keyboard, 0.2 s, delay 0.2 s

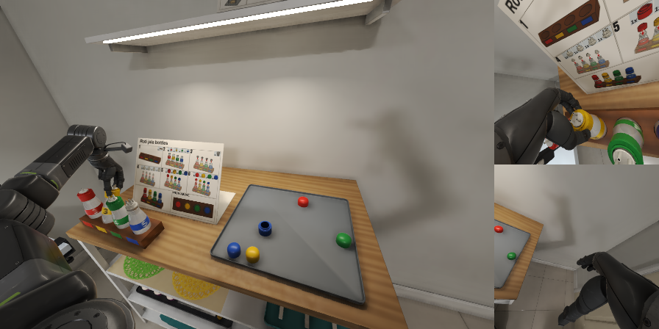R 374 102 113, 0 100 0, 64 0 77, 96, tips 15 -12 123, 21 106 124, 4 106 125, -13 107 122, -28 104 102. L -535 373 536, -16 90 -40, 19 -37 -91, 37, tips 21 -18 125, 24 -70 125, 5 -69 124, -10 -43 56, -22 -42 51. Base. Camera 510, -4 49 87, 100 7 0

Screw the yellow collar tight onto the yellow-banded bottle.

R> d1 L> a4 r3 s12 i7 l3 x15 thumb 2 0 0
